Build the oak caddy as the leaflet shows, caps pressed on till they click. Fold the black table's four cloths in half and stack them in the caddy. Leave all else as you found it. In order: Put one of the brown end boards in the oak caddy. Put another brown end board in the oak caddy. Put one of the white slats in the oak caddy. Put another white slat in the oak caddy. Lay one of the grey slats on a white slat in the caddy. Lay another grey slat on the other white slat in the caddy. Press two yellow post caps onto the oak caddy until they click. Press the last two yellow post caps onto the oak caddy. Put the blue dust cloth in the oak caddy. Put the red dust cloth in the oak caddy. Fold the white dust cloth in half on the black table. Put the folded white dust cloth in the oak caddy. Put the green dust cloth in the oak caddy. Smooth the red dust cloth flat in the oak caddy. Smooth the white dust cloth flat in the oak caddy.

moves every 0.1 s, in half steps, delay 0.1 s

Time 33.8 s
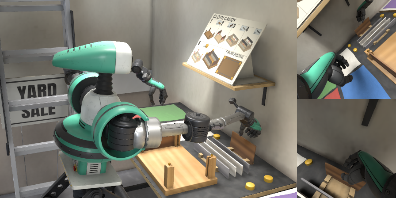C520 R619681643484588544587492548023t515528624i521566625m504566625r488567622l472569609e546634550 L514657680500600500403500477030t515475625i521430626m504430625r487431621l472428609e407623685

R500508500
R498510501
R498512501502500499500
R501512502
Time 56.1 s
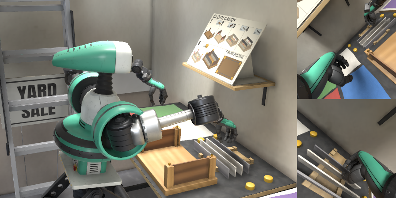C520 R592687631504600502588496548015t515531624i522562626m503562625r487562621l472564609e550614539 L514657680500600500403500477030t515475625i521430626m504430625r487431621l472428609e407623685

R503528505
R502516503
hold
hold
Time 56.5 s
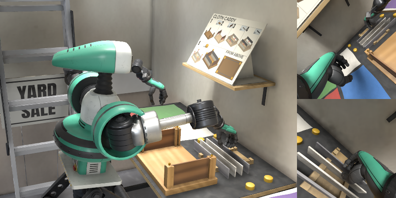C520 R593694633504600502587495550015t515531624i522562626m503562625r487562621l472564609e550618541 L514657680500600500403500477030t515475625i521430626m504430625r487431621l472428609e407623685

hold
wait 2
R500502500
R500506500
R500508500500498500500
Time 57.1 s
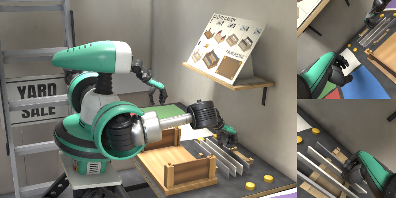C520 R593694633504600503587495550015t515531624i522562626m503562625r487562621l472564609e550618541 L514657680500600500403500477030t515475625i521430626m504430625r487431621l472428609e407623685

R500510500
R499510498
R497510499
R498510501
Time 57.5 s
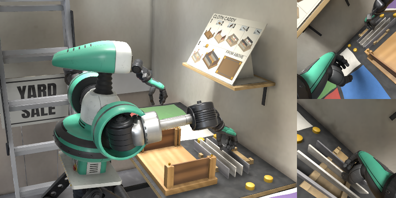C520 R593696633504600503586495551015t515531624i522562626m503562625r487562621l472564609e550619541 L514657680500600500403500477030t515475625i521430626m504430625r487431621l472428609e407623685

R500512500
R499512498
R499512498
R500510500e502514499
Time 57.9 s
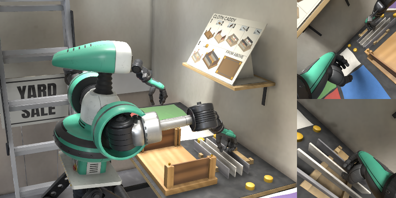C520 R593699633504600503586495551015t515531624i522562626m503562625r487562621l472564609e550621541 L514657680500600500403500477030t515475625i521430626m504430625r487431621l472428609e407623685

R500510500e502516495
R499510498e503516496
R500510500500498500500e501514497
R500508500
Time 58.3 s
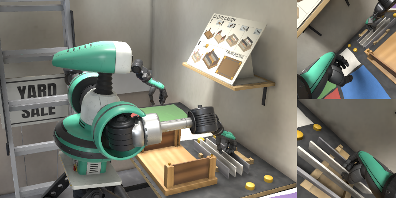C520 R593701633504600503586495550015t515531624i522562626m503562625r487562621l472564609e550624541 L514657680500600500403500477030t515475625i521430626m504430625r487431621l472428609e407623685

R500504500
Rm501501501
R500502500
Rm501502501
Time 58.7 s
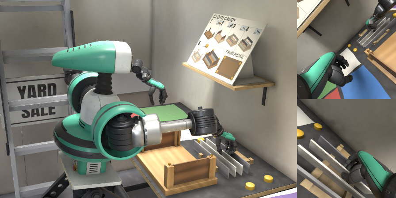C520 R593702633504600503586495551014t515531624i522562626m504560625r487562621l472564609e550625541 L514657680500600500403500477030t515475625i521430626m504430625r487431621l472428609e407623685

hold
Rt500502501i499496500m500498501r500497500l500497500
Rt500504501i499495500m499496501r500496500l500495500
Rt500505500i500494500m499495500r500496500l500495500
Rt500506500i500494500m500494500r500496500l500495500
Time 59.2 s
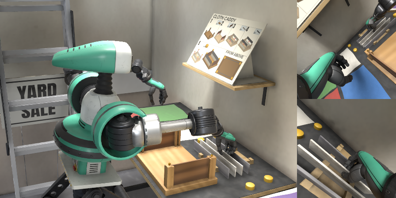C520 R593703633504600503586495551009t515534625i521558626m504558626r487559621l472560609e550625541 L514657680500600500403500477030t515475625i521430626m504430625r487431621l472428609e407623685

Rt500506500i500494500m500494500r500496500l500495500
Rt500502499i500498499m500499499r500494500l500494500
Rt502517493i499490495m500497497r500493500l500495500
Rt504531484i499483491m501494495
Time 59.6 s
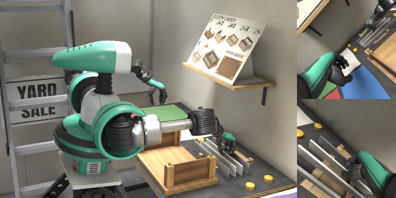C520 R593702633504600503586495551003t515536625i521555626m504554625r487554621l472554609e550625541 L514657680500600500403500477030t515475625i521430626m504430625r487431621l472428609e407623685

Rt505538479i498478489m501491495
Rt505536480r501493497
Rt503535480m500490495l500499500
Ri496477488
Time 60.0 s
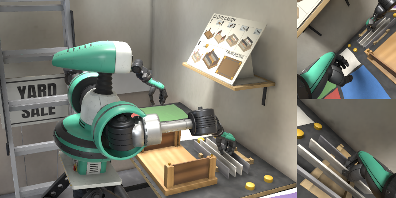C520 R593703633504600503586495551000t516540624i523555626m504554624r487551622l472552609e550625541 L514657680500600500403500477030t515475625i521430626m504430625r487431621l472428609e407623685

Rr502493497
hold
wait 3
R500490500
R499478498
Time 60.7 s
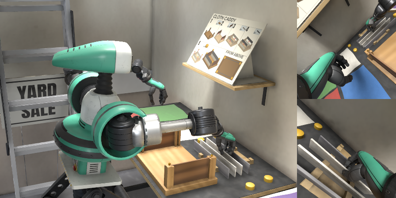C520 R593703633504600503586495551000t516540624i522555625m503553624r487551622l472551609e550625541 L514657680500600500403500477030t515475625i521430626m504430625r487431621l472428609e407623685

R497466499m501491496r502492496
R497456499
R497446499500498500500
R495444498500496500500
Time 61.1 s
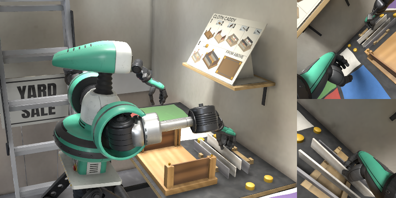C520 R592695633504600503586495552000t517539624i522555626m503552624r488550621l472551609e550621539 L514657680500600500403500477030t515475625i521430626m504430625r487431621l472428609e407623685

R485444497500496500500i497476488m501492496r500495497
R476448493500496500500
R467452491
R463456491t502534481
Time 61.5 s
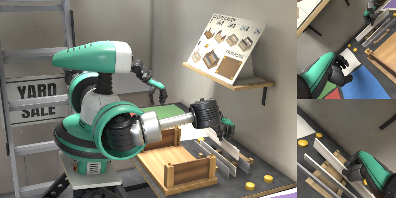C520 R588683632505600503584494554000t517540623i521556626m503552624r488549621l472551609e551615535 L514657680500600500403500477030t515475625i521430626m504430625r487431621l472428609e407623685

R460458490
R460458490
R460458490
R460460490
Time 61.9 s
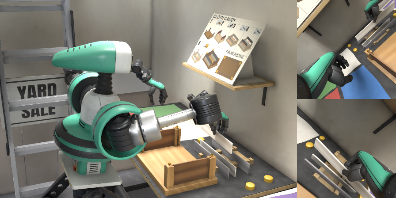C520 R580674629505600503584494554000t517540623i520556626m503552624r487548620l472551609e551608531 L514657680500600500403500477030t515475625i521430626m504430625r487431621l472428609e407623685

R456464488
R454470487t501534481i499474487
R451478486
R446488485
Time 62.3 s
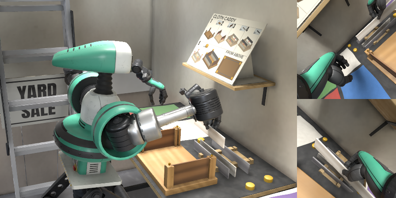C520 R570667627505600503584494554000t516540623i520556626m503552624r487549621l472551609e550603527 L514657680500600500403500477030t515475625i521430626m504430625r487431621l472428609e407623685

R444496486
R446504485
R453506485
R464506488t500534482m502493497
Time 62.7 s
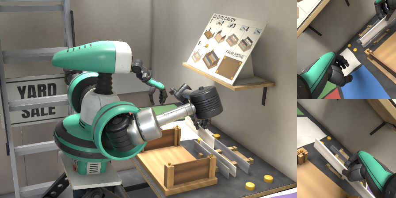C520 R558666623505600503584494554000t516540623i520556626m503552624r487549621l472551609e549601525 L514657680500600500403500477030t515475625i521430626m504430625r487431621l472428609e407623685

R475504491
R484502495
R492500498
R497500499
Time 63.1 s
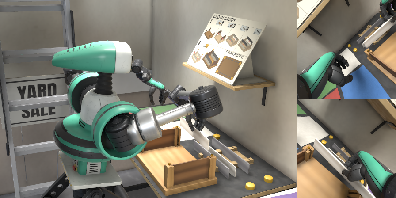C520 R553667621505600503584495554000t516540624i520556626m505553625r487549621l472551609e549600525 L514657680500600500403500477030t515475625i521430626m504430625r487431621l472428609e407623685

hold
R500500500
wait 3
R499502498502496499500
R499502498503494498500e500496491
R501502497504496500500t499534481m500493497
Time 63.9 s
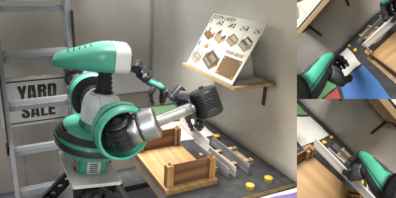C520 R553667621505600503583494555000t516540624i520556626m505553625r487549621l472551609e549600524 L514657680500600500403500477030t515475625i521430626m504430625r487431621l472428609e407623685

R501502497504494500500
R501504497503494498500
R501504497502494499500
R499506498502496499500
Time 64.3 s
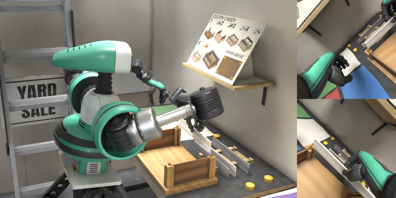C520 R553668621505600506581492559000t515540624i520556626m505553625r487549621l472551609e549600522 L514657680500600500403500477030t515475625i521430626m504430625r487431621l472428609e407623685

R499510498502496499500
R500510500
R500508500
R500506500
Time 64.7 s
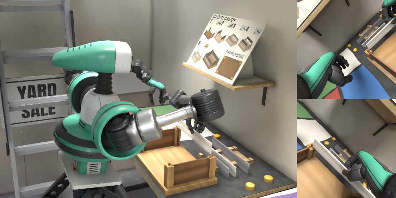C520 R553670621506600508579491561000t515540624i520556626m505553625r487549621l472551609e550601521 L514657680500600500403500477030t515475625i521430626m504430625r487431621l472428609e407623685

hold
hold
R500500500
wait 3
R499500498
R499500498502500499500t499533482
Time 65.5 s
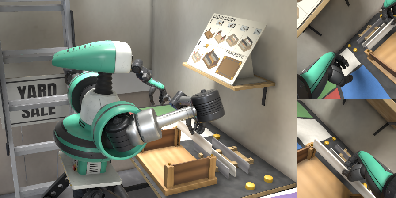C520 R553671621506600508579491561000t515540624i520556626m505553625r487549621l472551609e550602521 L514657680500600500403500477030t515475625i521430626m504430625r487431621l472428609e407623685

R499502498
hold
R502502499500502500500
hold
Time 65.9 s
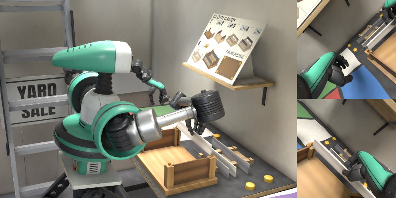C520 R553672621506599508579490561000t515540624i520556626m505553625r487549621l472551609e550602521 L514657680500600500403500477030t515475625i521430626m504430625r487431621l472428609e407623685

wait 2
Ri499473486
R500502500
hold
R498502501
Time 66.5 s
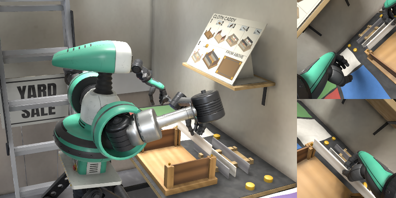C520 R553672621506599508579490560000t515540624i520556626m505553625r487549621l472551609e550602521 L514657680500600500403500477030t515475625i521430626m504430625r487431621l472428609e407623685

R498502501
R500502500
R499504498
R499506498
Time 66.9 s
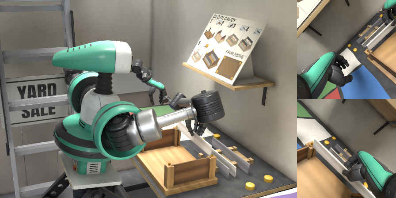C520 R553673621506599508579490560000t515540624i520556626m505553625r487549621l472551609e550603521 L514657680500600500403500477030t515475625i521430626m504430625r487431621l472428609e407623685

R500506500
R500506500
R500508500
R500510500
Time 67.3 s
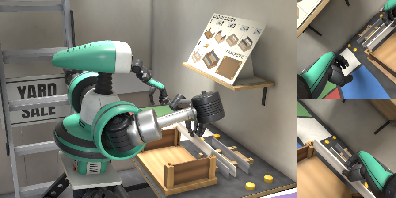C520 R553674621506599508579490560000t515540624i520556626m505553625r487549621l472551609e551603522 L514657680500600500403500477030t515475625i521430626m504430625r487431621l472428609e407623685

R500510500
R499512498
R499512498
R500510500
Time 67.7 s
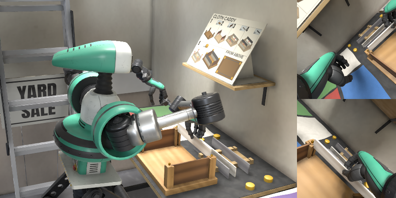C520 R553677621506599508579490560000t515540624i520556626m505553625r487549621l472551609e551605522 L514657680500600500403500477030t515475625i521430626m504430625r487431621l472428609e407623685

R500510500
R500510500
R500510500
R500510500
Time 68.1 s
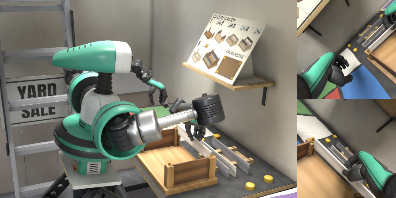C520 R553679621506599508579490560000t515540624i520556626m505553625r487549621l472551609e551606523 L514657680500600500403500477030t515475625i521430626m504430625r487431621l472428609e407623685

R499510498t498533482m500494497
R499510498
R500510500
R500512500
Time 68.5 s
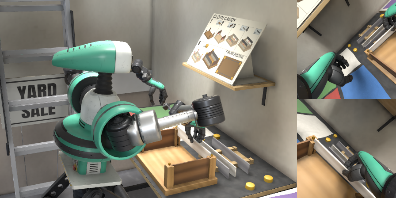C520 R553682621506599508579490560000t515540624i520556626m504553625r487549621l472551609e552607523 L514657680500600500403500477030t515475625i521430626m504430625r487431621l472428609e407623685

R500512500
R500510500
R500510500
R499510498
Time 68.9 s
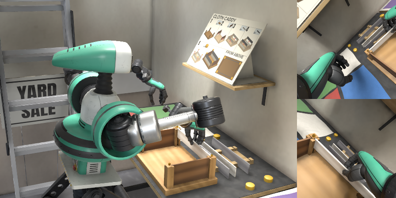C520 R553684621506599508579490560000t515540624i520556626m504553625r487549621l472551609e552609524 L514657680500600500403500477030t515475625i521430626m504430625r487431621l472428609e407623685

R499510498
R500510500
R500510500
R500510500
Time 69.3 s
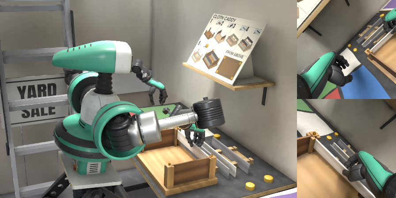C520 R553687621506599508579490560000t515540624i520556626m504553625r487549621l472551609e552610524 L514657680500600500403500477030t515475625i521430626m504430625r487431621l472428609e407623685

R500510500
R500510500
R500512500
R499512498
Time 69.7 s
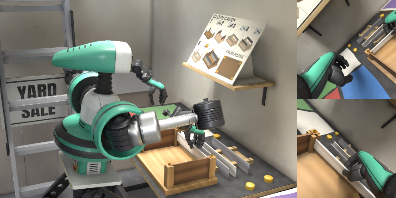C520 R553689621506599508579490560000t515540624i520556626m504553625r487549621l472551609e552611525 L514657680500600500403500477030t515475625i521430626m504430625r487431621l472428609e407623685

R499510498
R500510500
R500510500t498532483i498472485
R500510500
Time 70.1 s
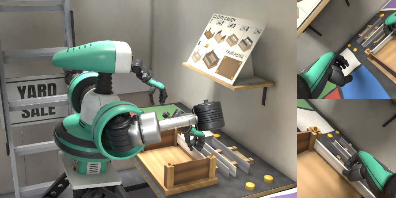C520 R553692621506599508580490560000t515540624i520556626m504553625r487549621l472551609e553613525 L514657680500600500403500477030t515475625i521430626m504430625r487431621l472428609e407623685

R500510500
R498510501i497473486
R497510499
R499512498
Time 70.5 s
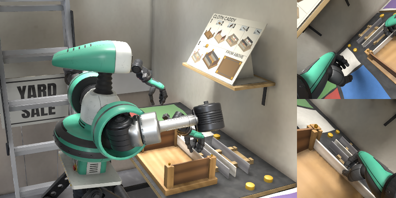C520 R553694621506599508580490560000t515540624i522556626m504553625r487549621l472551609e553614526 L514657680500600500403500477030t515475625i521430626m504430625r487431621l472428609e407623685

R499512498
R500510500
R500510500
R499512498
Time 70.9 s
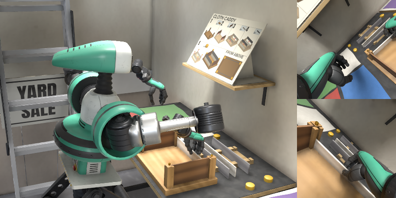C520 R553697621506599508580490560000t515540624i522556626m504553625r487549621l472551609e553616526 L514657680500600500403500477030t515475625i521430626m504430625r487431621l472428609e407623685

R500500500
R500498500
hold
hold
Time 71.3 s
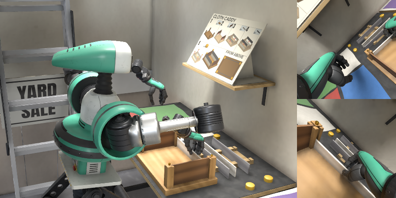C520 R553697621506599508580490560000t515540624i522556626m504553625r487549621l472551609e553616527 L514657680500600500403500477030t515475625i521430626m504430625r487431621l472428609e407623685

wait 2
Rt498526487i498478489m500496498r501497499
R499500498t498511496i499491496m500498499r500499499
Rt500499500i501500500m500501500r500501500
Rt500499500i501501500m500501500r500501500l500502500
Rt500498500i500502500m500502500r500502500l500503500
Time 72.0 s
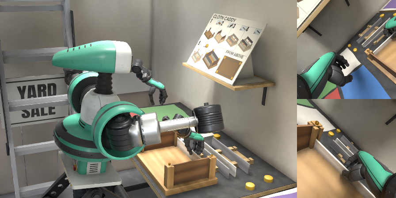C520 R553697621506599508580490560001t515538624i521557626m504554625r487550621l472551609e553616526 L514657680500600500403500477030t515475625i521430626m504430625r487431621l472428609e407623685

Rt499498500i500502500m500502500r500502500l500504500
Rt499495500i500504500m500506500r500506500l500506500
Rt500494500i500505499m500507500r500509500l500508500
Rt500496500i500503499r500510501
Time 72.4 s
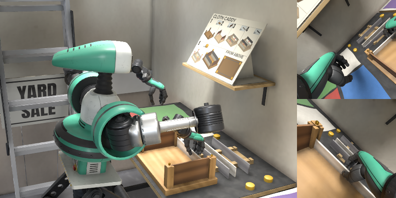C520 R553697621506599508579490560008t515535624i522560626m504557625r487553621l472555609e553616526 L514657680500600500403500477030t515475625i521430626m504430625r487431621l472428609e407623685

Rl500507500
hold
Ri499500500
R500498500
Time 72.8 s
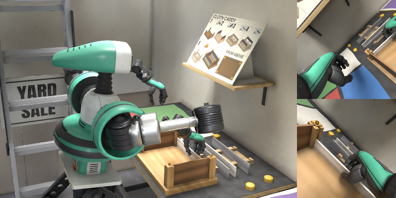C520 R553697621506599508579490560016t515531624i522563625m504562625r487563622l472564609e553616526 L514657680500600500403500477030t515475625i521430626m504430625r487431621l472428609e407623685

R500490500
R500480500
R500468500
R505456502
